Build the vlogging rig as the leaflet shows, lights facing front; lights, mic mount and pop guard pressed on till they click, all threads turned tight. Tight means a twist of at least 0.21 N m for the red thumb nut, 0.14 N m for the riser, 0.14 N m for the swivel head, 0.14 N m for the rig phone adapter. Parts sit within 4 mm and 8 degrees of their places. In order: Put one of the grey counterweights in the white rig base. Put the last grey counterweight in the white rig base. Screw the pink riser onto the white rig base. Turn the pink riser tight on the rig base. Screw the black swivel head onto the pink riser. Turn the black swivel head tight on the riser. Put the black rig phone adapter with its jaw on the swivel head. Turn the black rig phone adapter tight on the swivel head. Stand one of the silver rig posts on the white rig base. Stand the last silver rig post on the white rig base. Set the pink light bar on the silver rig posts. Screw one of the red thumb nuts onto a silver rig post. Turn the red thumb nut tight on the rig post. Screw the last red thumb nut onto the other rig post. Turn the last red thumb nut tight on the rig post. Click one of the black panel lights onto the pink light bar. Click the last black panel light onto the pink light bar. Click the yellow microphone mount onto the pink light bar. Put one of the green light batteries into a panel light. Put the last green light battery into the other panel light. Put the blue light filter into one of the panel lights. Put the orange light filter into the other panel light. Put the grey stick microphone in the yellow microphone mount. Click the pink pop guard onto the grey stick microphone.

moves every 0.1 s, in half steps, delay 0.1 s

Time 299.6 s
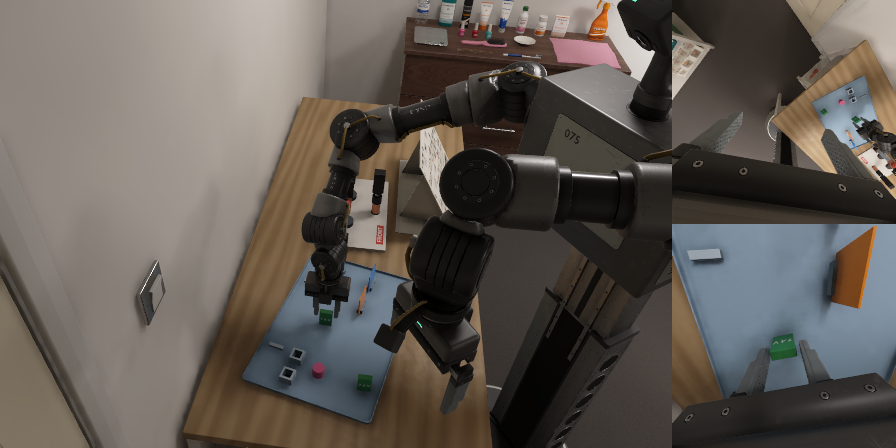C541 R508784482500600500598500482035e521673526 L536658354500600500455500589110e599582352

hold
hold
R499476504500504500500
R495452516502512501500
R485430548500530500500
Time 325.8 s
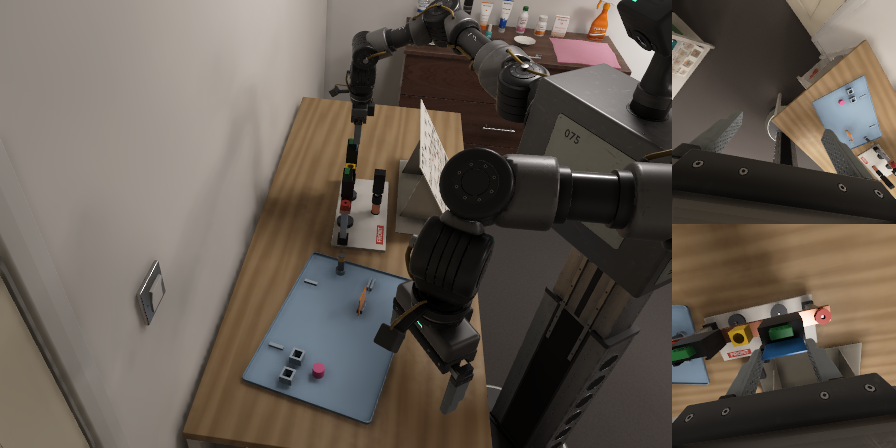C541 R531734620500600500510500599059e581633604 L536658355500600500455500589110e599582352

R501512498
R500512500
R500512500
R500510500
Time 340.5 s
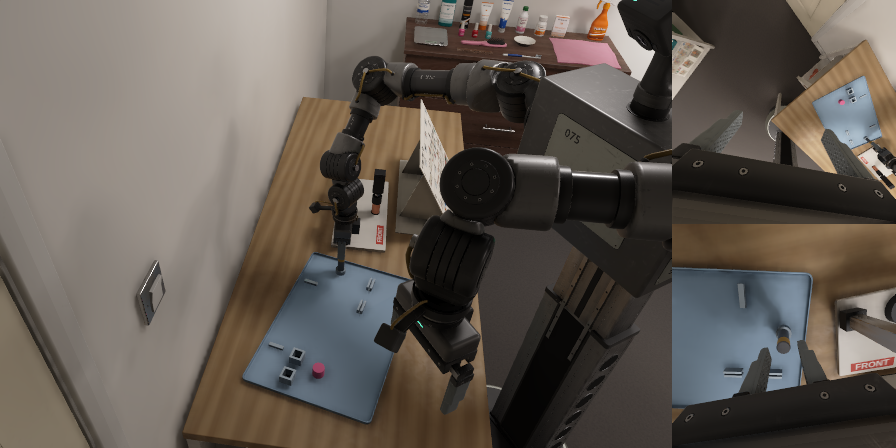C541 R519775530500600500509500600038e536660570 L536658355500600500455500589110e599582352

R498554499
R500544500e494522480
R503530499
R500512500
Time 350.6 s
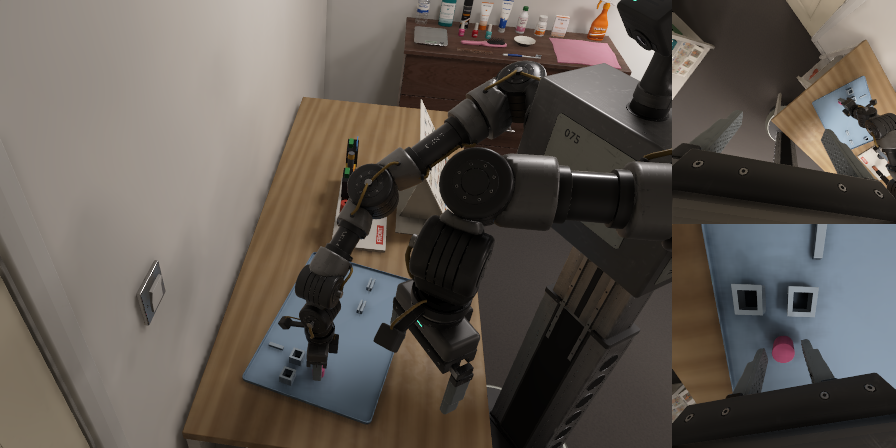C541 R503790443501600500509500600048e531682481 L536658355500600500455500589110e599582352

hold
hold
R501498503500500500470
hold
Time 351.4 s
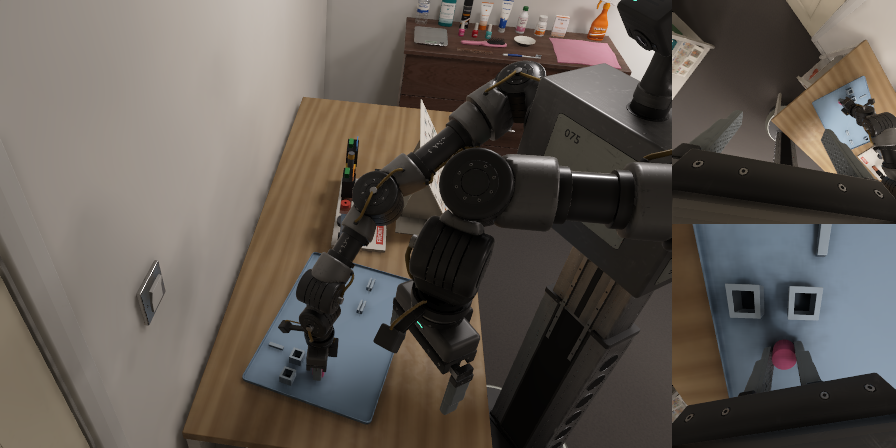C541 R503793443500600500509500600029e533684479 L536658354500600500455500589110e599582352

hold
hold
R501476506
R503450517
R504428548
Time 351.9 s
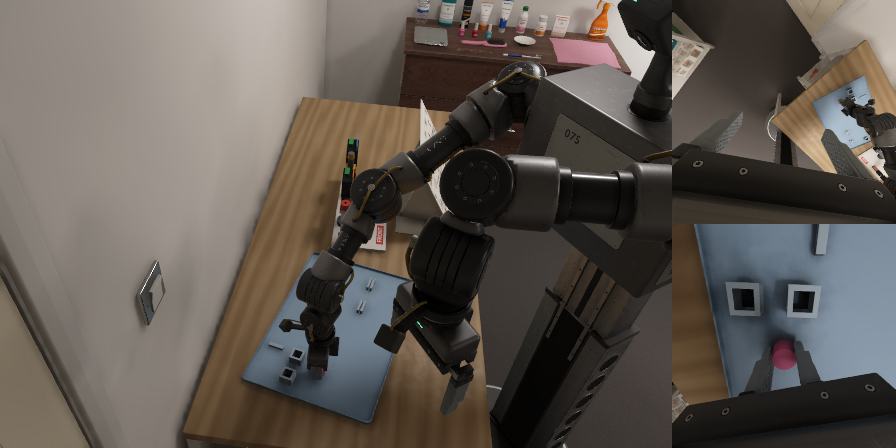C541 R504790443500600500509500600029e532683481 L536658354500600500455500589110e599582352

R513426583500500500500
R515426608e450444642
R517428619
R519434625
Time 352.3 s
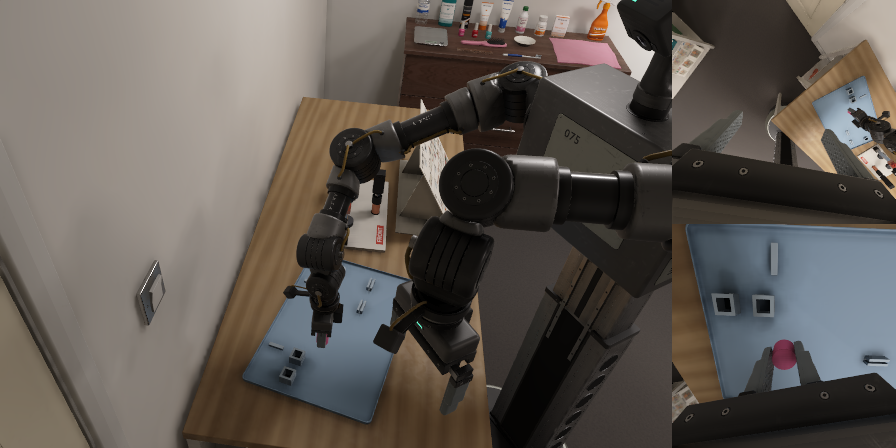C541 R506776459499600500509500600029e521673504 L536658355500600500455500589110e599582352

R519438625
R520440626
R520442626
R518444629
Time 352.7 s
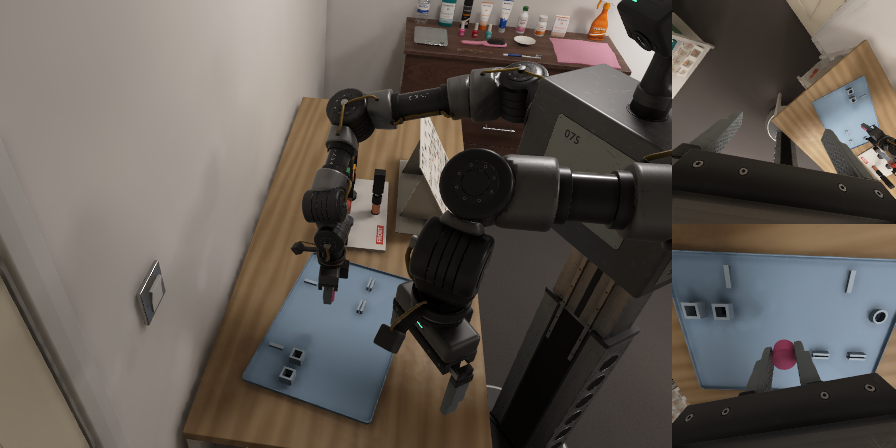C541 R509764483499600500509500600029e519663531 L536658354500600500455500589110e599583353

R518446629
R521448629
R521448629
R519450627e562448610
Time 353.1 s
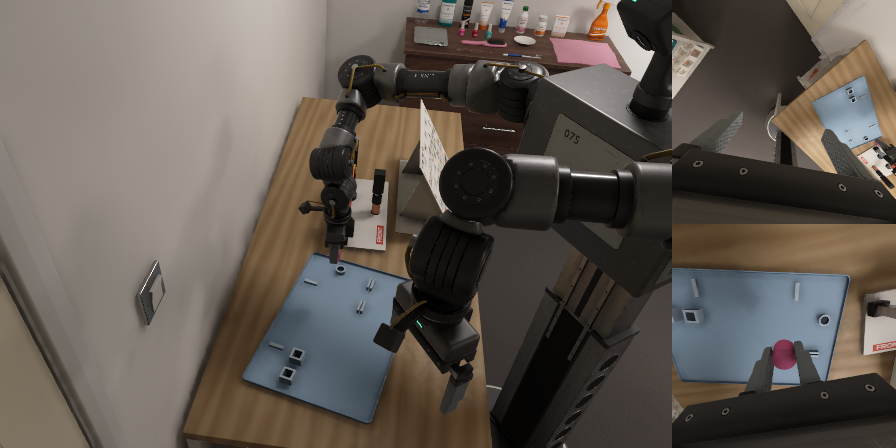C541 R513753508499600500509500600029e525654556 L536658355500600500455500589110e599583353

R519450627
R518452629
R521452631
R520454630
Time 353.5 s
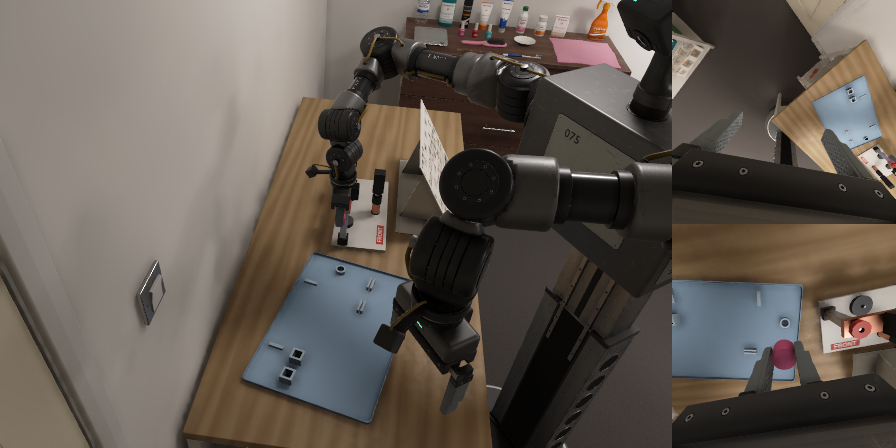C541 R516743534500600500509500600029e539645578 L536658354500600500455500589110e599582352

R520456630
R520458630
R520460630
R519462632
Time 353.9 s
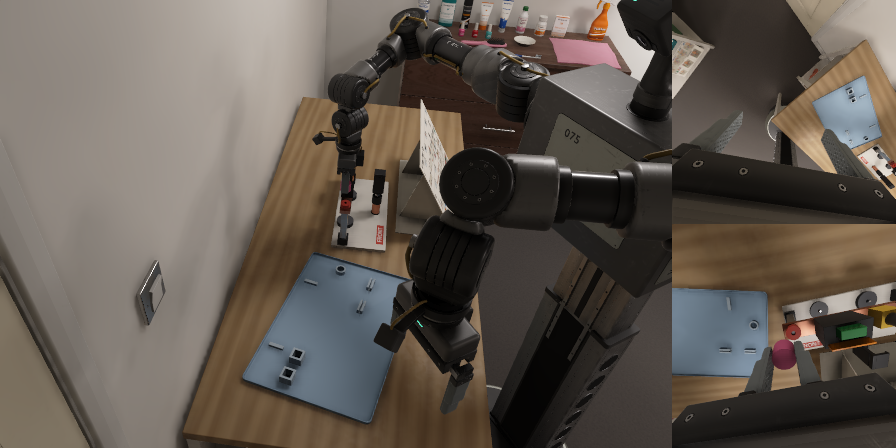C541 R520735559500600500509500600029e558638594 L536658355500600500455500589110e599582352

R519464632
R520468633e575486532
R519476627e562494522
R516494604
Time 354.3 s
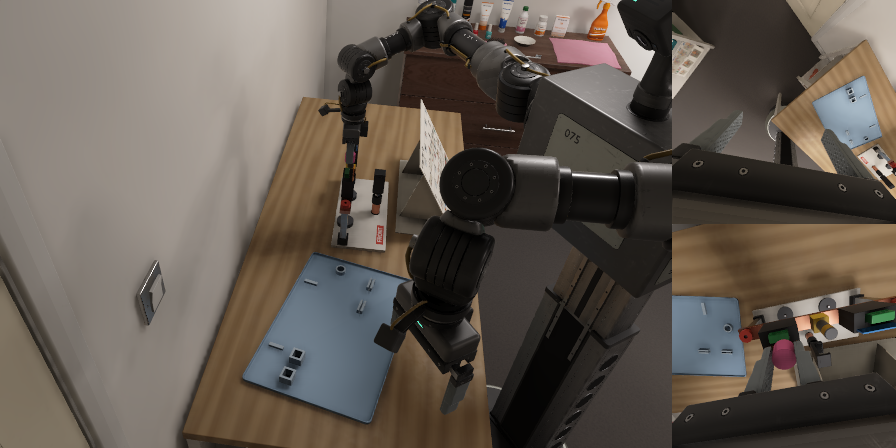C541 R524728585500600499509501600029e575633601 L536658355500600500455500589110e599582352

R511512574
R506522545
R504522527
R501516513
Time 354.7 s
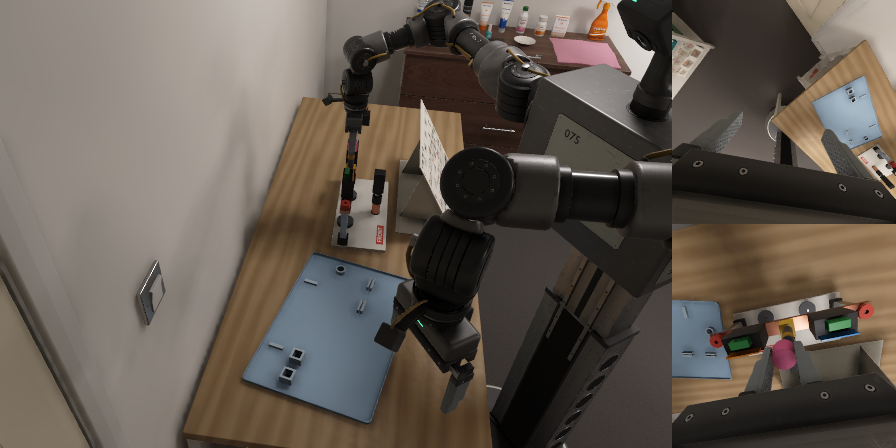C541 R526730599500600500509500600029e580633603 L536658355500600500455500589110e599583353

R499510504
hold
hold
hold
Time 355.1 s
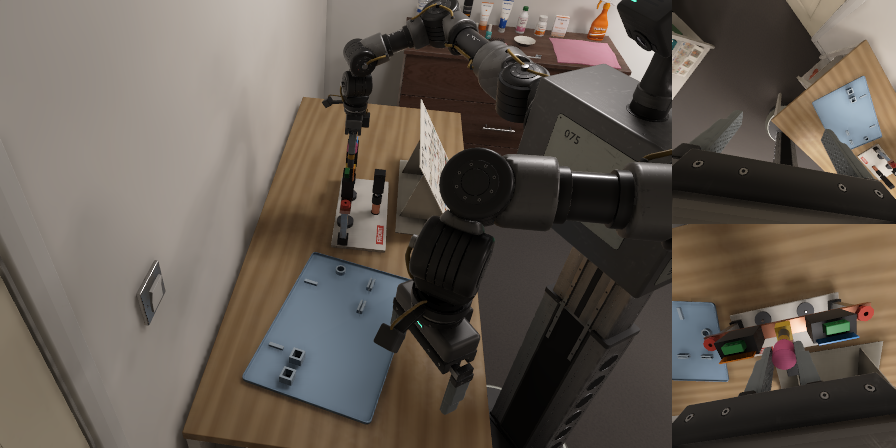C541 R526732600500600500509500600029e579633603 L536658355500600500455500589110e599583353

hold
R500502500
R500504500
R500508500
R500510500
R500512500
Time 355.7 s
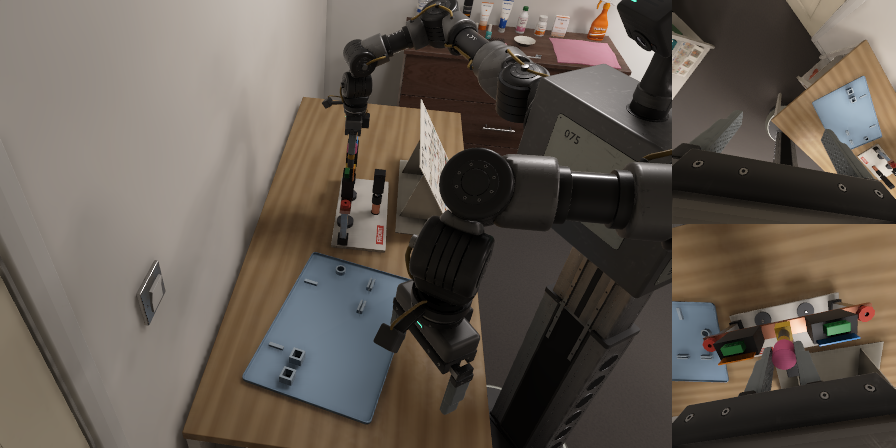C541 R526733600500600500509500600029e579633603 L536658355500600500455500589110e599583353

R500512500
R501512498
R500510500
R500510500
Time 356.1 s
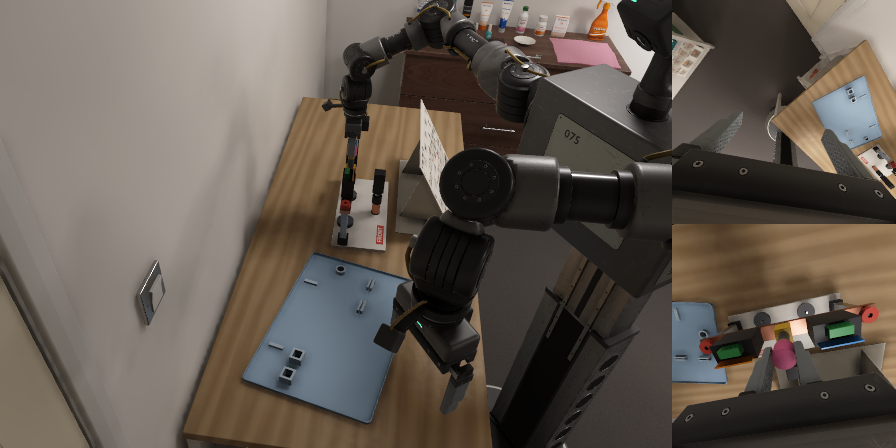C541 R526735600500600500509500600029e578634603 L536658355500600500455500589110e599583353

R500512500
R501512498
R500510500
R500510500
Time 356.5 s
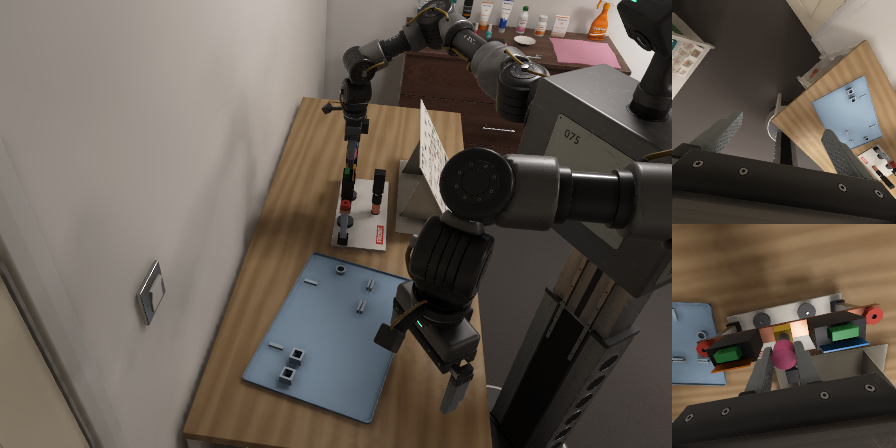C541 R526738600500600500509500600029e577634602 L536658355500600500455500589110e599583353

R502514501
R502518501
R502522501
R500524500
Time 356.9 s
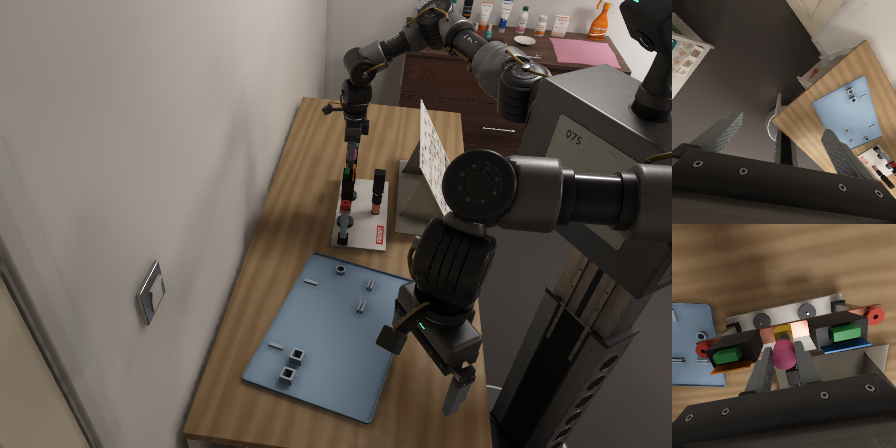C541 R526738600499600500509500600029e576634602 L536658354500600500455500589110e599583352

R500530500
R497504505500500500500
R498504503498500499500
hold
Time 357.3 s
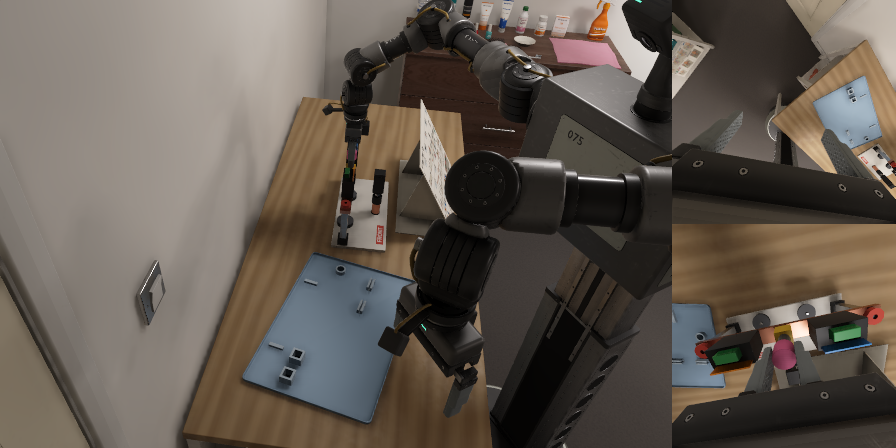C541 R526738600499600501509499600029e576634602 L537659354500600500455500589110e599583352

hold
hold
hold
hold
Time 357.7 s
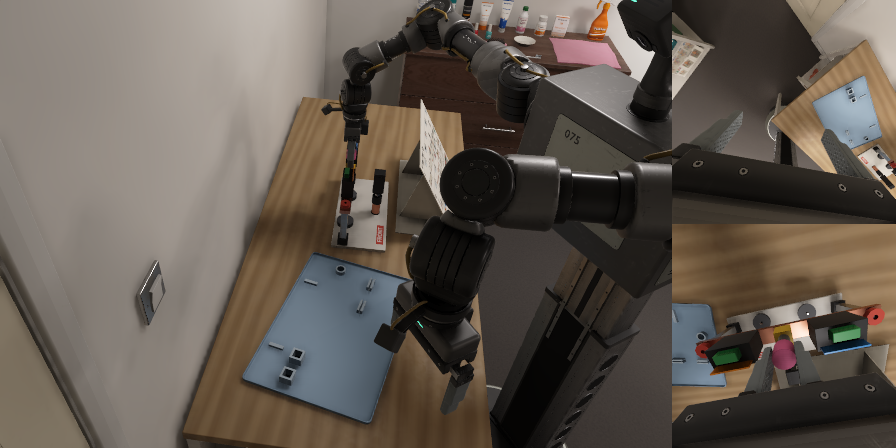C541 R526738600500600500510500600029e576634602 L536658354500600500455500589110e599583353

R499502502
hold
hold
hold
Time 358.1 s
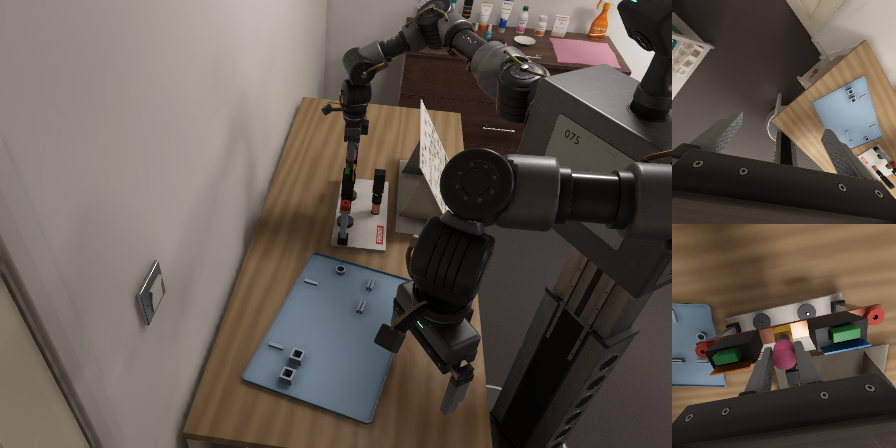C541 R525738600500600500510500600029e576634602 L536658354500600500455500589110e599583353

R499502502502500501514
hold
R499502502500500500500
hold
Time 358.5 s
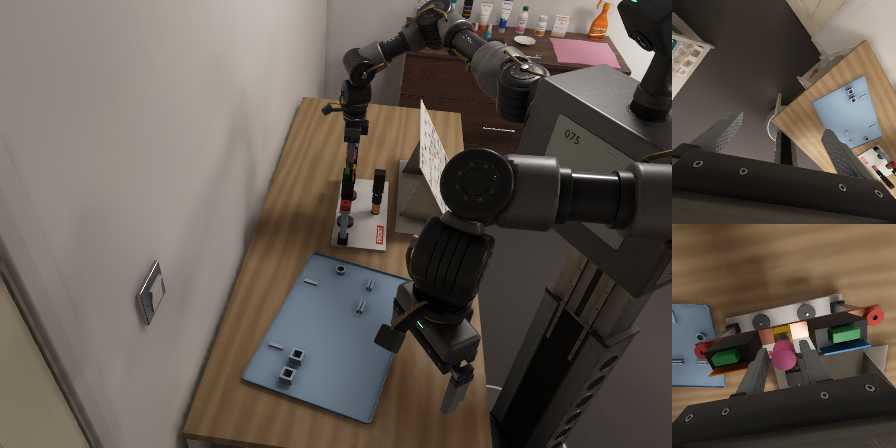C541 R525738601499600501510499600043e576634602 L536658354500600500455500589110e599583353

hold
R502484497
R504464498498498499500
R502444497
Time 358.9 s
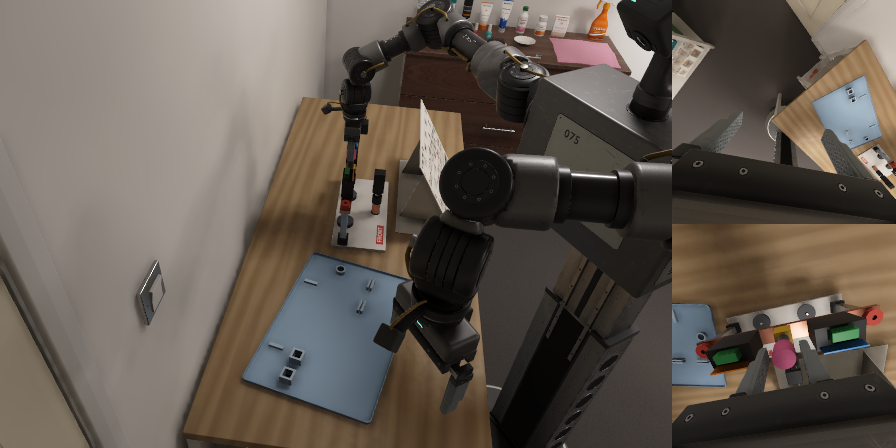C541 R525737600500600500510500600043e576634602 L536658355500600500455500589110e599583353

R496432495501500498507
R477440485
R450460470500500500534
R424480452
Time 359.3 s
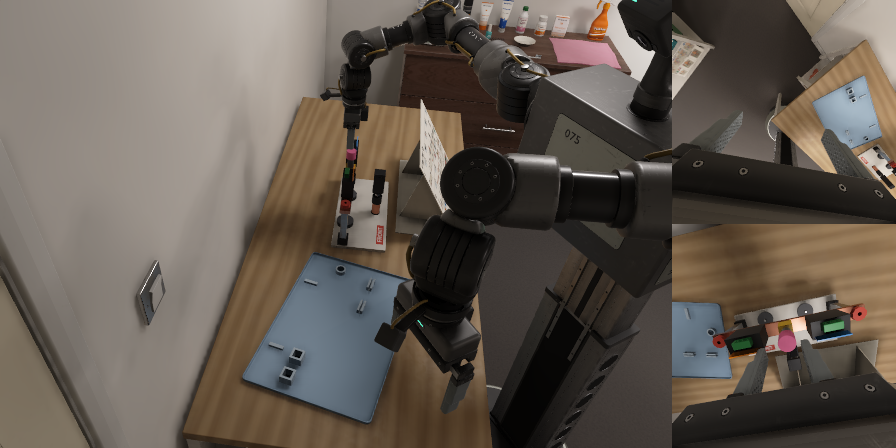C541 R523725599500600500509500600054e579632603 L536658355500600500455500589110e599583353

R404490442498500499519
R398496437
R401502440
R415506447
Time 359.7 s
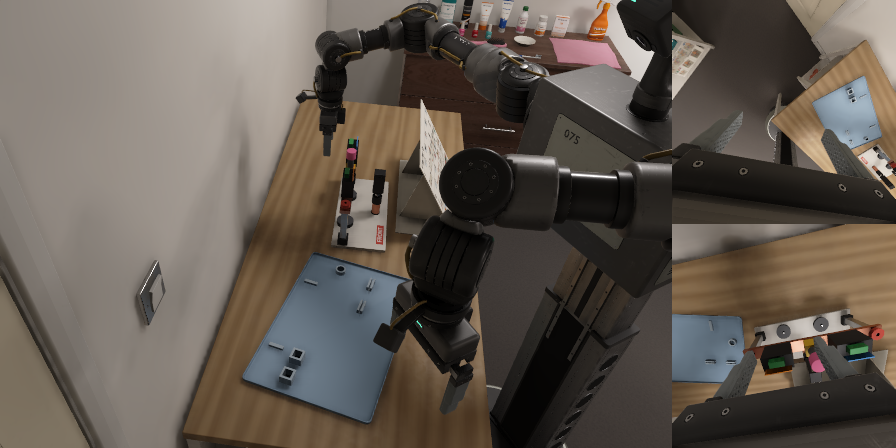C541 R505723588500600499509501600080e564635597 L536658355500600500455500589110e599583353

R432510458
R455512470502500501500
R473514482
R488512492
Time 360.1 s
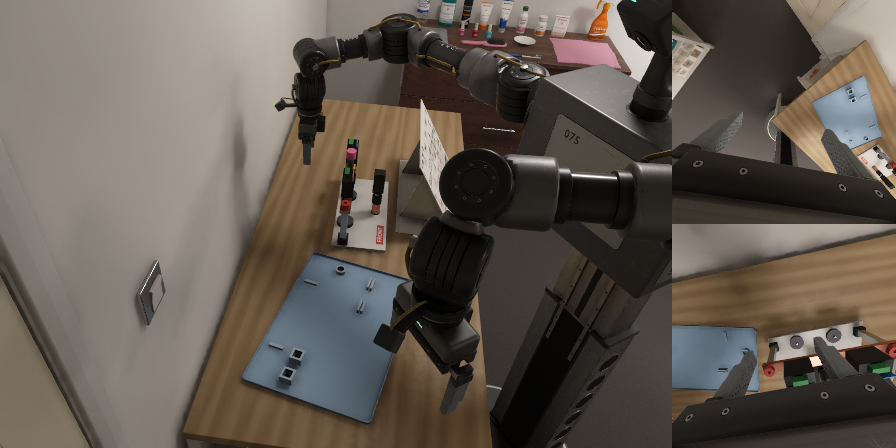C541 R493725580501600499509500600080e550639588 L536658354500600500455500589110e599583353

hold
hold
hold
hold
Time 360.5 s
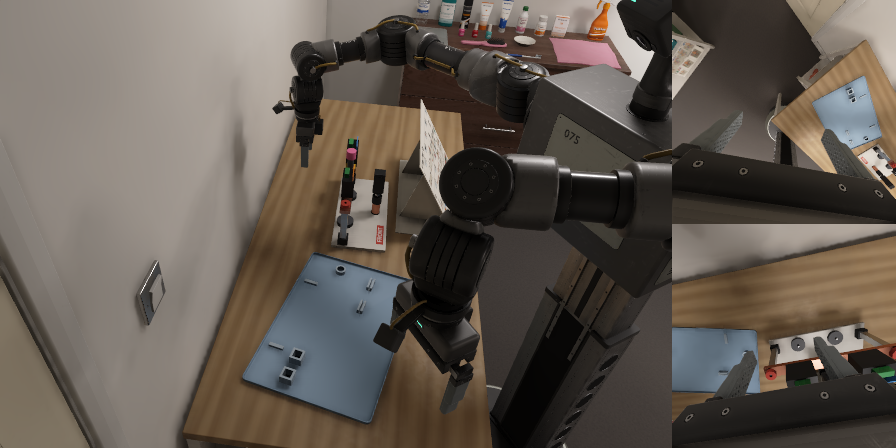C541 R492726579500600500509500600080e548640587 L536658355500600500455500589110e599583353

hold
hold
hold
hold
